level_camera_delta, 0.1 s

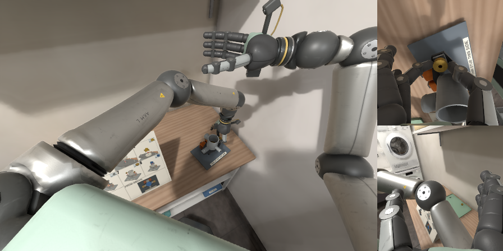R 50 136 346, -99 7 9, 9 2 100, 126, tips 0 -75 145, 23 74 147, 0 74 147, -23 74 147. L 181 645 458, 0 100 0, 21 0 -98, 23, tips 0 21 144, 23 -78 145, 0 -19 146, -23 -78 145. Base. Camera 739, 0 76 65, 100 0 0

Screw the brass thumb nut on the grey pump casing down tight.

R500500500500500500500 L499482501500484500504t500502499i500500500m500498499r500500500 B500500500
